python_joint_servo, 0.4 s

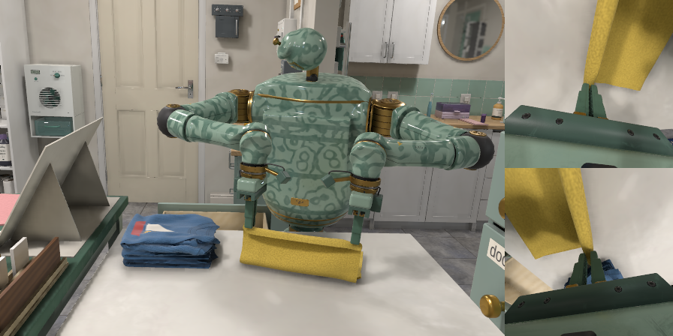R joints 97 22 -92 99 117 -106 20, 490 -59 919, 7 -1 -100, 100 2 7, 9. L joints 91 47 -84 108 118 -107 4, 488 205 921, 3 -5 -100, -100 0 -3, 3. Torso joints 278. Base. Camera 1472 258 1346, -92 -29 -26, -31 95 3
right.servo_j([1.698, 0.379, -1.604, 1.723, 2.035, -1.847, 0.341])
right.gripper.move(0.009)
left.servo_j([1.593, 0.823, -1.464, 1.886, 2.060, -1.870, 0.077])
left.gripper.move(0.003)
torso.move(0.278)
base.move(0.000, 0.000, 0.000)

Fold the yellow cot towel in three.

right.servo_j([1.705, 0.390, -1.609, 1.768, 2.022, -1.841, 0.373])
right.gripper.move(0.006)
left.servo_j([1.589, 0.852, -1.455, 1.943, 2.036, -1.852, 0.095])
left.gripper.move(0.000)
